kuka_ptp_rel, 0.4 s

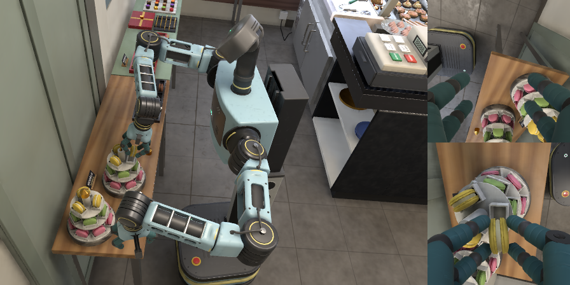R joints 100 17 -96 111 -97 87 104, 408 4 200, 25 -5 -97, -95 18 -25, 17, tips 19 -17 131, 19 16 131, -19 18 131, -19 -16 131. L joints 104 86 -95 109 -76 93 30, 411 374 241, 2 -21 -98, 99 11 0, 63, tips 19 40 131, 19 -40 131, -19 -40 131, -19 40 131. Torso joints 692. Base. Camera 378 896 1203, -19 -66 -73, -98 16 11

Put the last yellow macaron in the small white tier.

R: PTP_REL {A1 -1.94, A2 0.46, A3 -2.19, A4 -0.44, A5 -2.71, A6 -1.98, A7 -0.39}
R: GRIP(1.6)
